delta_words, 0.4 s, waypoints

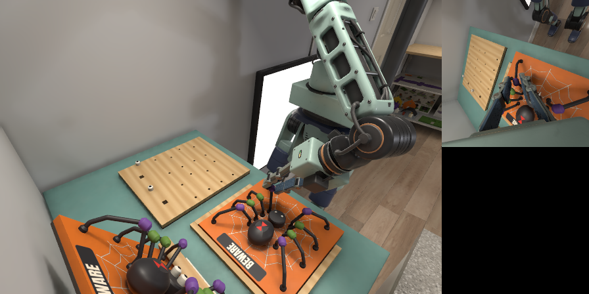R 143 413 436, -37 80 46, 88 47 -10, 25. Camera 486, 1 57 82, 100 -2 0

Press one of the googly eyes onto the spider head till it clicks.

R right 6 up 25 ccw 1 tipright 1
